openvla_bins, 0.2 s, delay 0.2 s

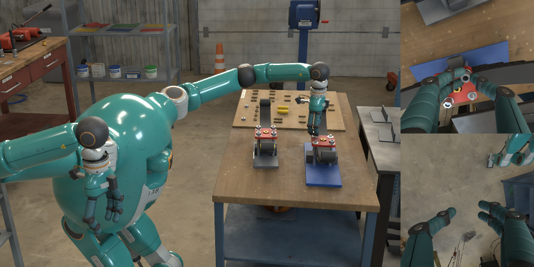R -227 211 1138, 3 91 41, 42 -39 82, 40, tips 0 -29 145, 12 28 146, -12 28 146. L 439 -10 1822, 3 91 42, 46 -38 80, 8, tips 0 12 145, 12 -12 146, -12 -14 146. Base. Camera 886, -4 -91 -41

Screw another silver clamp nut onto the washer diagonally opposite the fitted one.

128 128 128 128 128 128 82 128 128 128 128 128 128 128 128 128 129 128 127 131 200 162 0 128 128 128 128 128 128 128 128 128 128 128 128
